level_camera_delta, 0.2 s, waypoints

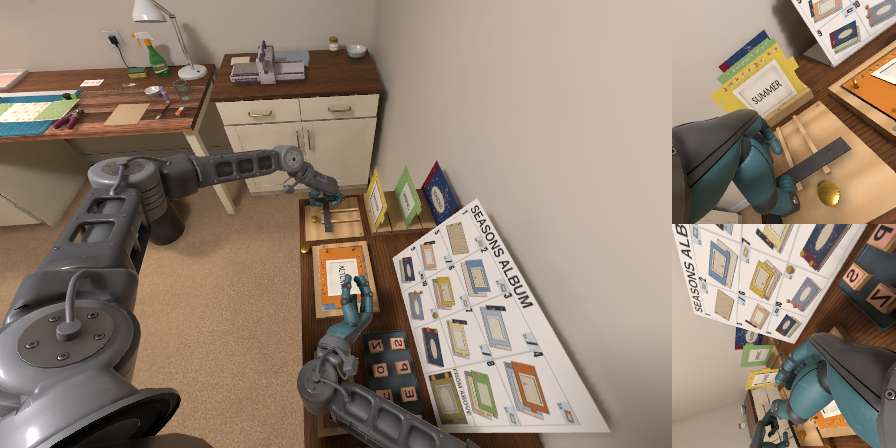R 43 563 238, -6 -23 97, 71 67 20, 21, tips 14 29 124, 24 64 125, 6 65 125, -10 40 66. L -31 665 547, -1 100 0, -100 -1 -9, 19, tips 17 -23 106, 17 -71 108, 6 -44 74, -10 -40 66. Base. Head 48 55. Camera 686, 0 82 58, 100 0 0

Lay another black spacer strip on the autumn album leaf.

R500500500500500500501t500500500i500500500m500500500r500500500 L500507500500500500499t500500500i500500500m500500500r500500500 B500500500
